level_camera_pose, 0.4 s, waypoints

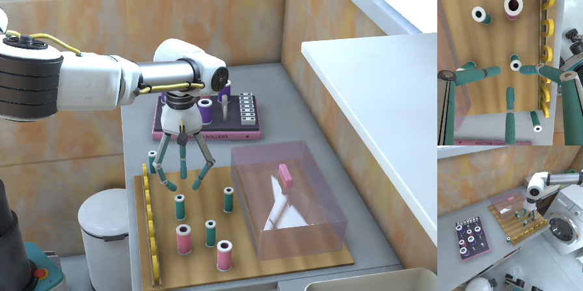R -73 755 928, 0 100 0, -90 0 43, 38, tips 0 -25 199, 22 12 199, -22 13 199. Base. Camera 1678, 0 58 82, 100 0 0
R482689482500600500410500543038t500500500i500500500m500500500 B500500500

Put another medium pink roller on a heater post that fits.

R483691454500600500410500543038i501501500
